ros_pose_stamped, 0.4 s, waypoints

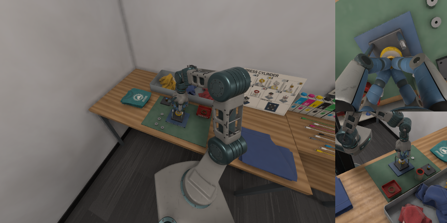R 534 -30 129, 0 0 -100, 98 -20 0, 6, tips 0 -12 157, 14 0 158, 0 13 157, -13 0 158. Base. Camera 16 149 733, 64 -12 -76, -18 -98 0
pose: {position: {x: 0.5337, y: -0.0300, z: 0.1288}, orientation: {x: 0.776, y: 0.631, z: 0.000, w: 0.000}}
gripper: {position: 0.0061}
thumb: {thumb_x: 0.0000, thumb_y: -0.0124, thumb_z: 0.1575}
index: {index_x: 0.0137, index_y: 0.0000, index_z: 0.1580}
middle: {middle_x: 0.0000, middle_y: 0.0127, middle_z: 0.1574}
ring: {ring_x: -0.0127, ring_y: 0.0000, ring_z: 0.1576}
base: {forward: 0.0000, left: 0.0000, turn_left: 0.000}

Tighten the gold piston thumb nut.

pose: {position: {x: 0.5339, y: -0.0297, z: 0.1267}, orientation: {x: 0.777, y: 0.630, z: -0.001, w: 0.000}}
gripper: {position: 0.0202}
thumb: {thumb_x: 0.0000, thumb_y: -0.0244, thumb_z: 0.1575}
index: {index_x: 0.0237, index_y: 0.0000, index_z: 0.1579}
middle: {middle_x: 0.0000, middle_y: 0.0237, middle_z: 0.1574}
ring: {ring_x: -0.0237, ring_y: 0.0000, ring_z: 0.1576}
